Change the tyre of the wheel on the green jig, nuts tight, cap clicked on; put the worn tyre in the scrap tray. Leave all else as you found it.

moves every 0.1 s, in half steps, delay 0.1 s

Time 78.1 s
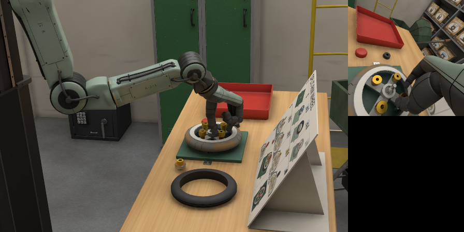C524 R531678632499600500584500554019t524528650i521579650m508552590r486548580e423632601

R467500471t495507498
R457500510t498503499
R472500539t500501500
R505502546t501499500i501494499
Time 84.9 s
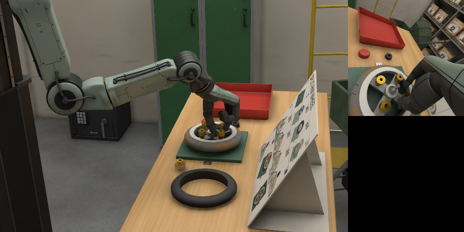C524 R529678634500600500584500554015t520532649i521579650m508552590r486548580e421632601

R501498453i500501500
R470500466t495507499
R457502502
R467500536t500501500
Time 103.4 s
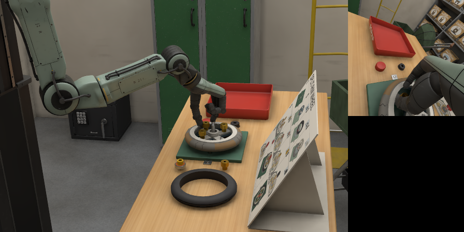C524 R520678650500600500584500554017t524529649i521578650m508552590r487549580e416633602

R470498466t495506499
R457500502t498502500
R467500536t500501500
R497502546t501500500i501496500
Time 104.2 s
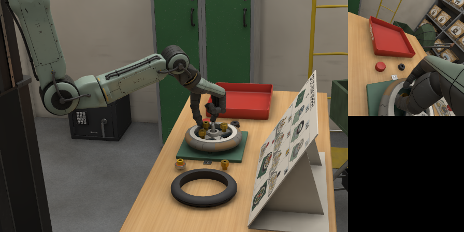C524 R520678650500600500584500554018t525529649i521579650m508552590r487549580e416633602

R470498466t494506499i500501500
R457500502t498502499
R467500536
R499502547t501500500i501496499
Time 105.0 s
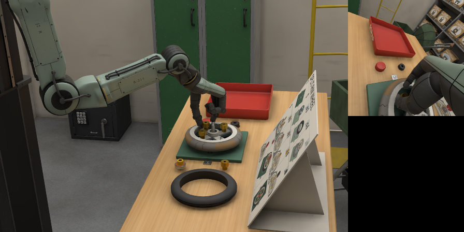C524 R520678650500600500584500554018t524529650i521579650m508552590r487549580e416633602

R470498466t495506499
R457500502
R467500536t499500500
R499502547t500499500
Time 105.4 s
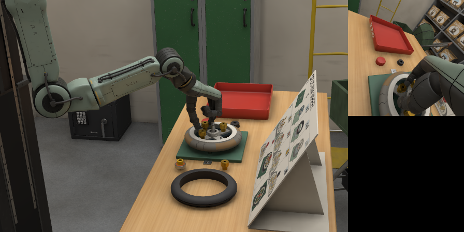C524 R515678646501600500585499553016t519534649i520585651m508552590r487549580e411633600

R527502538i501493499
R529500520i500498499
hold
Ri499501500
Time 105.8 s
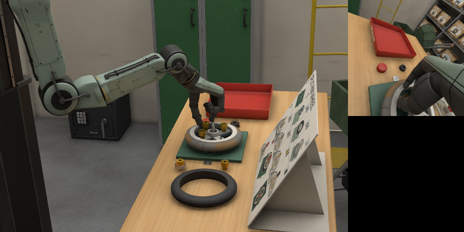C524 R518678653500600500584500554015t520531649i521578650m508552590r487549580e415633602

R500498500t500502500
R503498496t500502500
R517500477t499502499
R524500458t499503499
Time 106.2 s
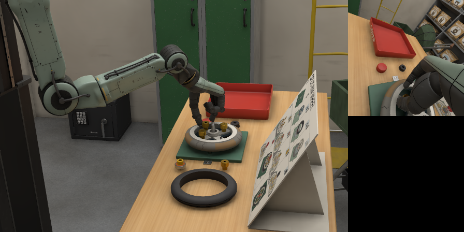C524 R518678652500600500584500554015t521532649i520579650m508552590r487549580e415633602

R501500453t495504499
R472498466t495507499
R457500502t498502500
R467500536t500499500
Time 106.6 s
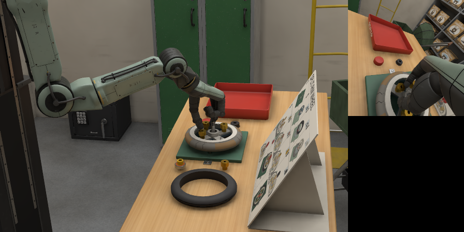C524 R517678644500600500585499553013t519535648i520580650m508552590r487549580e412633601

R497502546
R530502534t501499500i501493499
R545500497i501498499
R533500464i500499500
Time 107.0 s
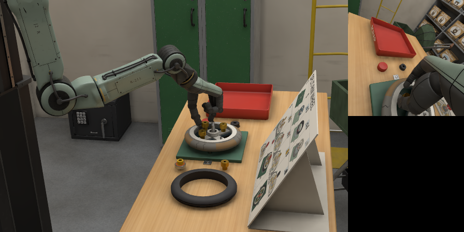C524 R518678652500600500584500554015t520532649i520579650m508552590r487549580e414633602

R501498453
R470498466t495506499
R457500502t499502500
R467500536
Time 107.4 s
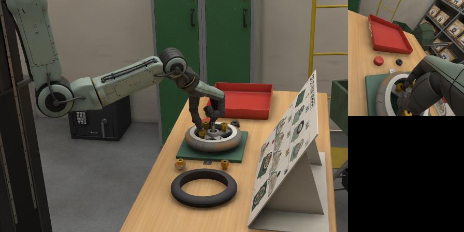C524 R517678644500600500585499553014t519533649i520580650m508552590r487549580e412633601

R497502546
R530502534i501494499
R543500498
R533500464
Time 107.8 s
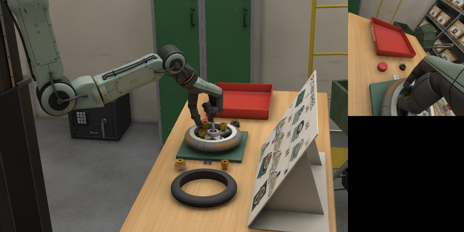C524 R518678652500600500584500554015t520532649i520579650m508552590r487549580e414633602

R501498453i499500500
R472498466t496506499i500501500
R457502502t499502499
R467500536
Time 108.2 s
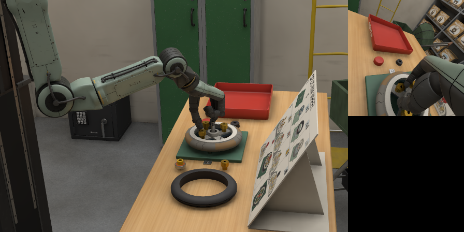C524 R517678644500600500585499553014t519533649i520581650m508552590r487549580e412633601

R497502546i501496499
R530502534i501493499
R544498496i500498500
R535498464
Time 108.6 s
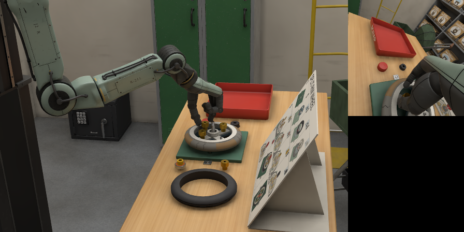C524 R518678652500600500584500554014t520532649i521579650m508552590r487549580e414633602

R503498454
R470498466t496506499
R457502502
R467500536t500501500
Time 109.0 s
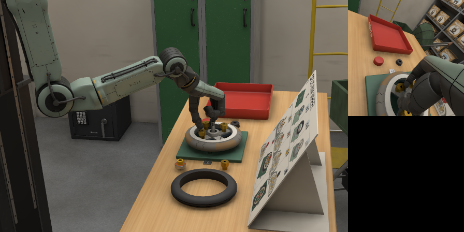C524 R517678644500600500585499553014t519533648i520581651m508552590r487549580e412633601

R497502546t501500500
R530502534i501494499
R544500496
R533500464i500499500
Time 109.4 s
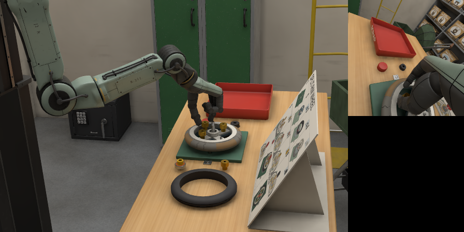C524 R518678652500600500584500554014t520532649i521579650m508552590r487549580e414633602

R501498453t496502500
R470498466t495506499i500501500
R457500502
R467500536t500501500
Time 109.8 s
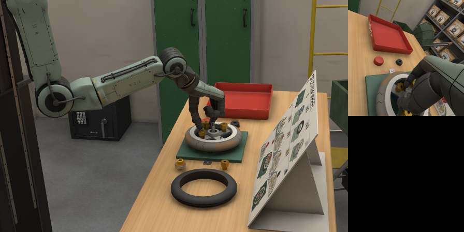C524 R516678644500600500585499553014t519533649i520581651m508552590r487549580e412633601

R499502547i500496499
R530502534t501499500i501493499
R543498498i500498499
R533500464i500499500
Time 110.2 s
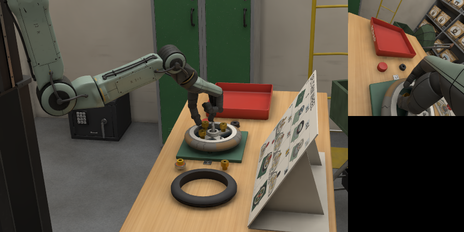C524 R518678652500600500584500554014t520532649i521579650m508552590r487549580e414633602

R501498451
R470498466t495506499
R457500502
R467500536t500501500
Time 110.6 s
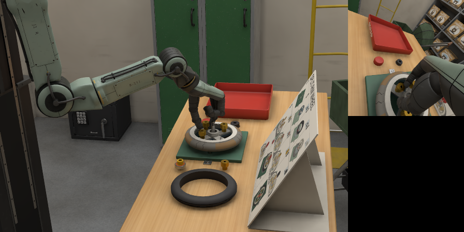C524 R517678644500600500585499553015t519533648i520581650m508552590r487549580e412633601

R497502546
R530502534i501493499
R545500498i500498499
R535500464
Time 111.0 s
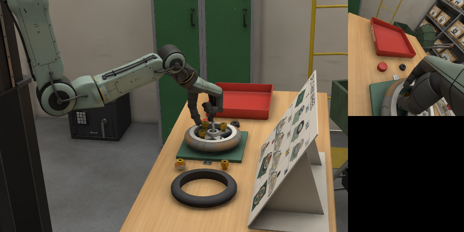C524 R518678652500600500584500554014t520532649i521579650m508552590r487549580e414633602

R501498451
R470498466t494506499i499501501
R457502502t498503500i500501501
R465500536t500501500
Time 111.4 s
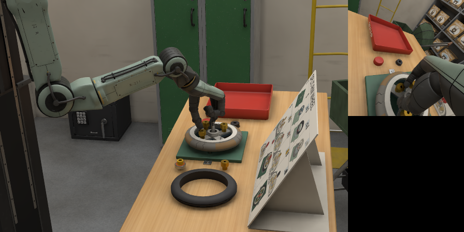C524 R517678644500600500585499553014t519533649i520580650m508552590r487549580e413633601

R486502540t501500500
R510502524i501493499
R521502498i500498499
R518504481500504500500
